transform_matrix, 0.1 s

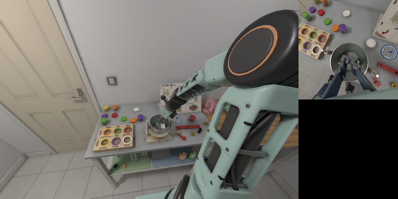R 471 -12 1023, 31 23 -92, 61 -80 0, 13. Base. Camera 6 124 1557, 80 -10 -59, -13 -99 0
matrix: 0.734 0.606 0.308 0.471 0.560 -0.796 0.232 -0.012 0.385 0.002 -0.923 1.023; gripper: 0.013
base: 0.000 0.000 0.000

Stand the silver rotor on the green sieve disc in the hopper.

matrix: 0.734 0.605 0.308 0.471 0.560 -0.796 0.231 -0.012 0.385 0.002 -0.923 1.022; gripper: 0.027
